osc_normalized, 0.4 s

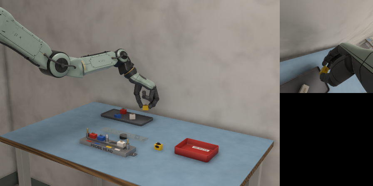R 710 -422 85, 1 0 -100, 25 -97 0, 23, tips 20 36 148, 31 78 150, 8 78 149, -14 49 71. Camera -851 -826 592, 93 26 -27, 27 -96 0

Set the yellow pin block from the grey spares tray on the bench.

[-0.467, -0.221, 0.063, 0.001, 0.008, -0.377, 0.86, 0.005, 0.020, -0.009, -0.002, -0.012, -0.005, 0.002, -0.015, 0.000, 0.000, 0.012, -0.014]
